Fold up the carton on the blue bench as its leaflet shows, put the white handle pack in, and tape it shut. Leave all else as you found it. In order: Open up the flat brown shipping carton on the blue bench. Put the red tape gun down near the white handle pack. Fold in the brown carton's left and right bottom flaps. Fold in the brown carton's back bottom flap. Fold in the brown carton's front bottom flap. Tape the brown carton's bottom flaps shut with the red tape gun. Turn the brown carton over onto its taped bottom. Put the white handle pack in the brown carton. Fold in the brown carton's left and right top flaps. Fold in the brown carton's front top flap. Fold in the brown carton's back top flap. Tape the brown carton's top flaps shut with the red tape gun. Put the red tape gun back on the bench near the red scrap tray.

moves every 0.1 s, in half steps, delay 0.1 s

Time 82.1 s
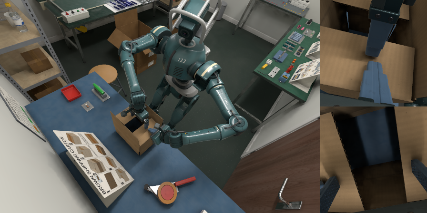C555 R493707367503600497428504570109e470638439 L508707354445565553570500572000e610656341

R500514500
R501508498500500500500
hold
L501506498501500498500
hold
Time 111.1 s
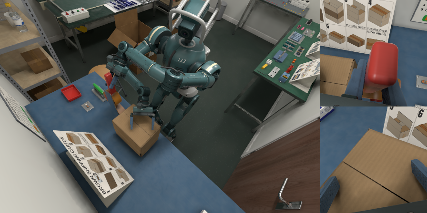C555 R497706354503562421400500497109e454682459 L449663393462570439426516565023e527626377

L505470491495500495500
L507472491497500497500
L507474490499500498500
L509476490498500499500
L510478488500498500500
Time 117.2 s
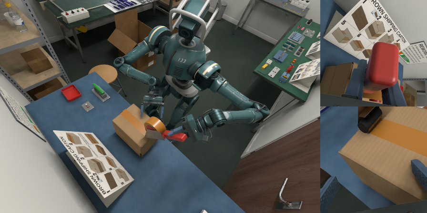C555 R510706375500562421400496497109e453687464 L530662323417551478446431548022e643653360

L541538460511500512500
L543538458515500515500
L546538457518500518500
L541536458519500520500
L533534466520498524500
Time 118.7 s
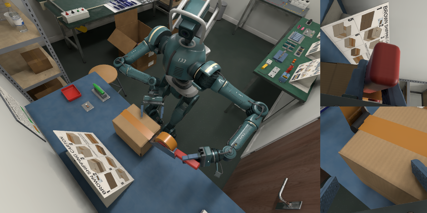C555 R510706375499562422400496497110e453687464 L547686307403522490476405520022e649660368

hold
L493498504505502505500
L490498507
L490502507
L490508507
L490518507e493512494
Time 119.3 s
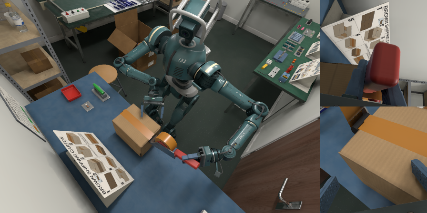C555 R510706375499562422400496497110e453687464 L547686307403523490476405521022e649660368

L492526506
L492530506
L492530506
L492518506
hold
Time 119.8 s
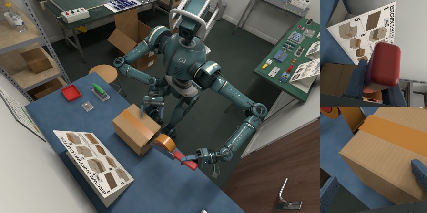C555 R510706375499562422400496497110e453687464 L547694307403522490476405521022e648662367

hold
hold
L484474514499502498500
L473452521489502487500
L470442527485502481500
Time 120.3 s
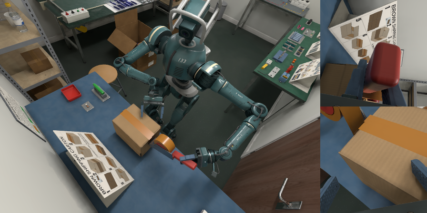C555 R510706375499562422400496497109e453687464 L546692308404527489471407525022e649661367

L469444529485502481500
L467448528484502483500
L465450528483502481500
L463454529483502481500e489490487
L462458531483500481500e485496481
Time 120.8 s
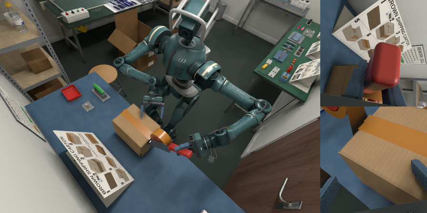C555 R510706375500562421400496497109e453687464 L538679315413546483452423542022e649654367

L462462531481500478500
L463466529483500481500
L476480518491500489500
L490490506498500499500
hold
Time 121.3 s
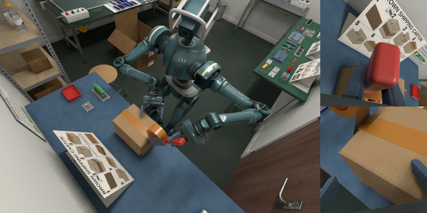C555 R510706375500562421400496497109e453687464 L530672322422557474439441553022e643653360

hold
R499500502507500490460 L517486484501500502500
R498476501 L531468471498500499500
R492454500507502490500 L515448475494500492500
R489444503509506490500 L486434492487498486500
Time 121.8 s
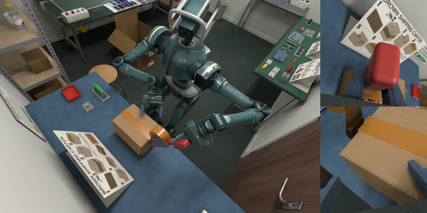C555 R510703375501564423400499498096e452685464 L534667318423558474438443554022e644653361

R481446507512508487500 L466430503485498485500
R477448508515510485500 L465430505485500485500
R474450509520516481500 L468428503486500484500
R474452509523520477500 L475430499489498487500
R470456510524520476500 L504458487509496496500
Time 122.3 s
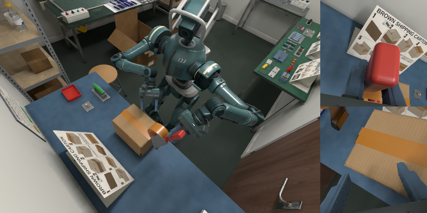C555 R504689377503574433401513509070e450677461 L527649318434566465430462560022e629650350

R470458512524520476500 L537486471534494505500
R470458512524522476500 L558500463545492511500
R468460512524522476500 L559500461545488511500
R459466513522524475500 L556500464543486508500
R452474515520524474500 L554502465543484508500
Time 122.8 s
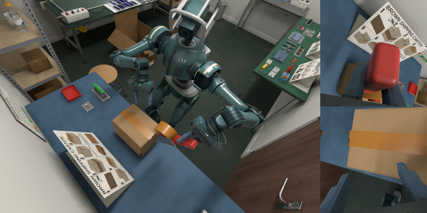C555 R496678380511586449410530533070e450670459 L537646310433572482428443540022e628650349

R449480517520524474500 L554510465543482508500
R450484515520524474500 L549522466543480508500
R448488514520526474500 L541540474543478508500
R448490516520526474500e483482522 L530554482541478508500
R448494516517526476500e479476529 L520562487542476506500
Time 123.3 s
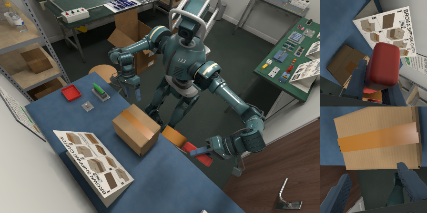C555 R482673384522590462430542558070e447667462 L550653301430571499429430502022e631651351

R446498516517526476500e484488527 L515564492542476506500
R446504516517526476500e490500520 L512566493540474505500
R448508514515526475500 L510568494540474505500
R451512513515528475500 L507568496538472505500
R452518514515528475500 L508566494538470505500
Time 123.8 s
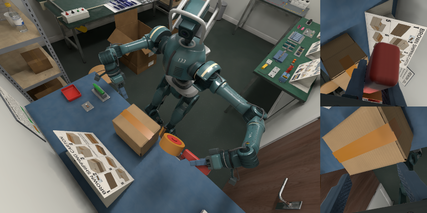C555 R468674388534589469457544579070e443665468 L553671299426567507437434459022e636653354

R461530512513528475500 L510566494536470504500
R471542508513528475500 L510566493536470504500
R479548507513528475500 L510568494534468504500
R484550504513528475500 L510568493533466501500
R489552501511528474500 L508566494533466501500
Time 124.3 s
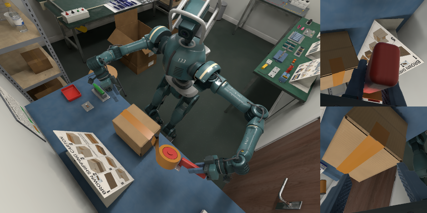C555 R459683391547583470490539591070e442671473 L556690297423564505456452424022e640653357

R493556502511530474500 L509566492530466502500
R498556501511530474500 L511568491529466502500
R502556499511528474500 L511568491529464502500
R502554499509528476500 L509566492527462499500
R502556499509530476500 L509568492525462499500
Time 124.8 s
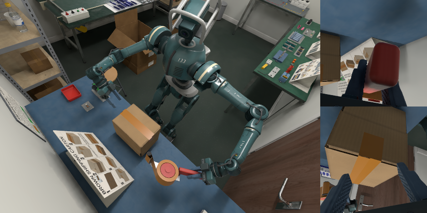C555 R458698390558573464523527593070e444681479 L558709294424565496486477404022e640653358

R501556498510530474500 L510568493523462500500
R501556498508528473500 L511568491521462500500
R501554498508528473500 L511568491521462498500
R501554498505530474500 L509568492518464497500
R501556498504526478500 L508566494510478501500
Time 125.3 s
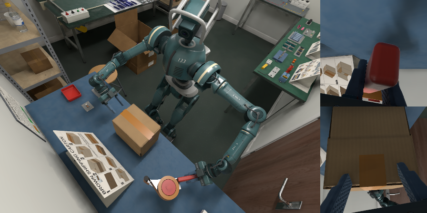C555 R458713390563562453553511584070e447692485 L561728292431570483522498403022e638655356

R502556499505520483500 L502566499501494502500
R501556498504514487500 L502566499
R501554498501510490500 L499566502
R500534500 L500550500499500502500
R500512500501502498500 L500536500e482512489
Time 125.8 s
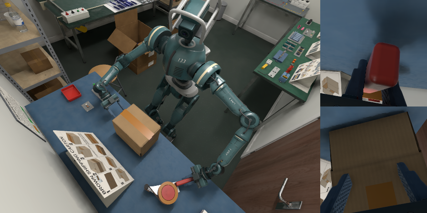C555 R459727389563554445566500576070e452700489 L562747291433571481528501404022e633660352

L498526499
L498522499
R499498502499500502500 L499516502
hold
hold
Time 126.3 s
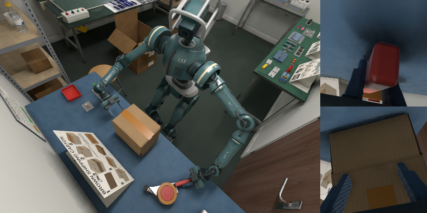C555 R459728389563554445566500575070e452701489 L562753291432570480528501404022e629664350

hold
L500500500500500500500
hold
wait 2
L500498500
hold
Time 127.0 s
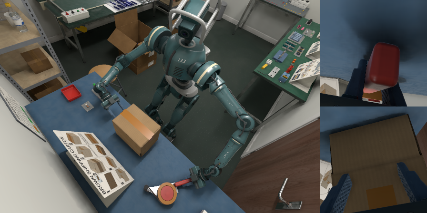C555 R459728389563554445566500575070e452701489 L562753291432571481528501404022e629664350

hold
hold
L500500500500500500538
hold
hold
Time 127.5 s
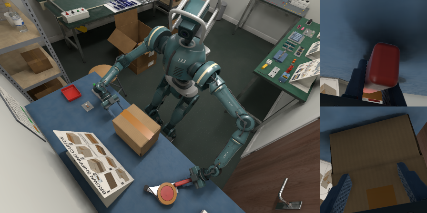C555 R459728389563554445566500575070e452701489 L562753291433571481528501404026e629664350

hold
hold
hold
hold
hold
L506492502
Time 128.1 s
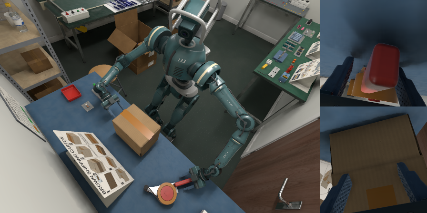C555 R459728389563554445566500575070e452701489 L562753291432571481528501404060e629664350

L527464508498500499500
L549432516
L559416519
L553420517
L531454509
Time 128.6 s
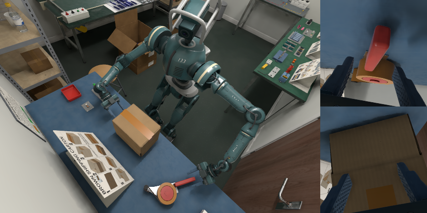C555 R459728389563554445566500575070e452701489 L572738294433571479529500404060e639656356

L510484503
hold
hold
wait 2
L499502502
hold
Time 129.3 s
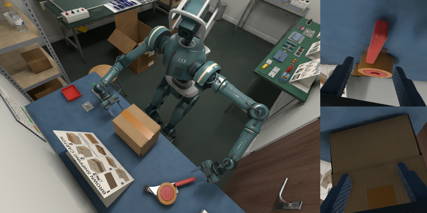C555 R459728389563554445566500575070e452701489 L575734295433571480528500404060e642653360

hold
L499494502499502502510
L487466511501508502500
L471442523501516504500
L445454540500528506500
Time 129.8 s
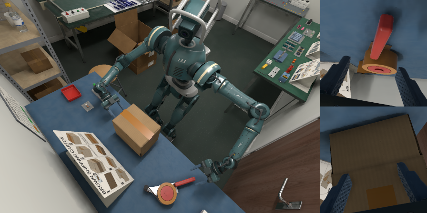C555 R459728389563555445566500575070e452701489 L572730297431570483524501403070e643652360

L424480555502540509500
L412498562502544509500
L414502563502544509500
L415504565502544509500
L416504563502544509500
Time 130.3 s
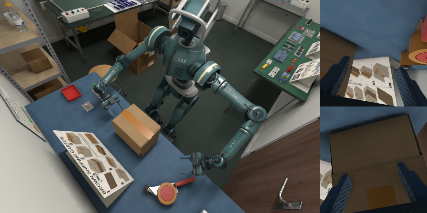C555 R459728389563555445566500575070e452701489 L552726312424565511488502401070e639654357

L417506564504544509500
L417506564504544509500
L417506564502544509500
L418504562502542509500e432528468
L420504563502538509500e428520469
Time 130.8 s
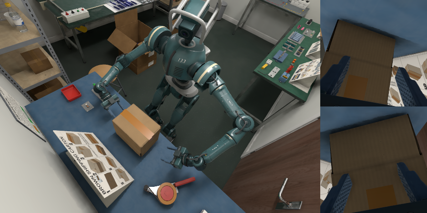C555 R459728389563555445566500575070e452701489 L530727329430558542449502414070e625663347

L425504558500530506500e436522478
L453504534501516504500e462518489
L484502512e485506496
L500500500500500500500
hold
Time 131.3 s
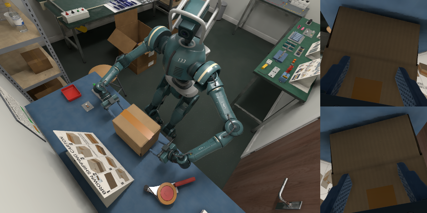C555 R459728389563555445566500575070e452701489 L517728339437554555434500424070e612668343

hold
R502500499 L498500501
R514500487 L489500509
R525500478 L478500519
R530500473 L472500525
R530500473 L470500525
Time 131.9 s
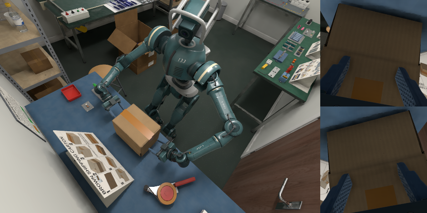C555 R461728387563554445566500575070e453701488 L515728341437554555434500425070e611668342

R522500479 L478500519
R519500485 L482500518
hold
R516500488 L487500515
R515500490
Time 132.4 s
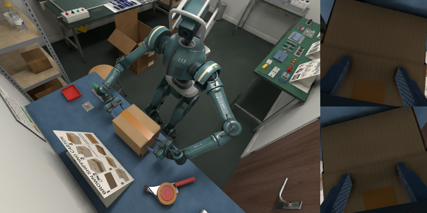C555 R464728384563556446565500576070e453701485 L512728343437556554435500424070e610668342

L488500513
R513500489
hold
hold
R513486489 L489488516
R513462489497504495500 L491464516503502503500
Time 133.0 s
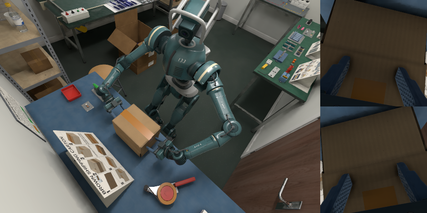C555 R464728384563556446565500576070e453701485 L512728343437556554435500424070e610668342

R515452490490504499500 L493454519499502510500
R517462492481502507500 L494464521489502518500
R518474495473502513500 L494476521483502524500
R518478497469502514500 L494478521482504528500
R520478497466500511500 L496480522485506531500
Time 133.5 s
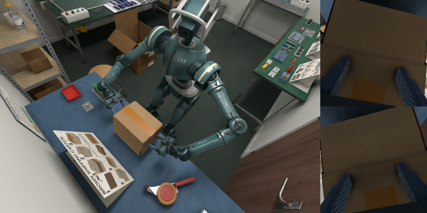C555 R465719385559552439564515575070e452701490 L513720344430552549436485425070e616665344

R520478495464498509500 L496480522486506534500
R520480495462498508500 L495482524486508534500
R520478495461496506500 L493480523486510535500
R518480495461492506500 L493484523488512536500
R519488493461490506500 L494490521490514537500
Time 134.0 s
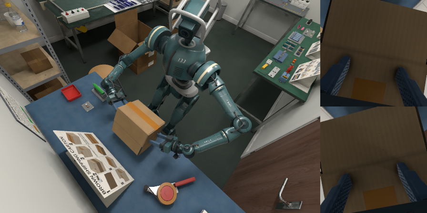C555 R467714387558536427559544568070e455706498 L514714346419536546441456432070e623665347

R521496493461490506500 L494496521490516537500
R520498495461488506500 L493502523488516536500
R520500495463488506500 L492504523486516534500
R521502493462486508500 L492504521486518534500
R519502493464486509500 L493502519484518533500
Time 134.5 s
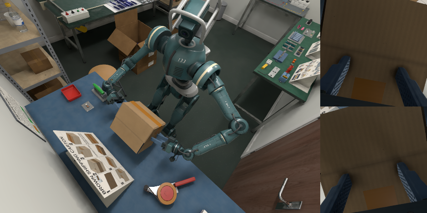C555 R468714388564516425548568556070e462712498 L515714347416516552453431445070e622670347

R517502490466486511500 L491504518483518531500
R515500490468488512500 L489504516481516530500
R515500492469488514500 L489504516482516528500
R513500491468488516500 L490504514480514528500
R513502491470490517500 L490504514476512524500
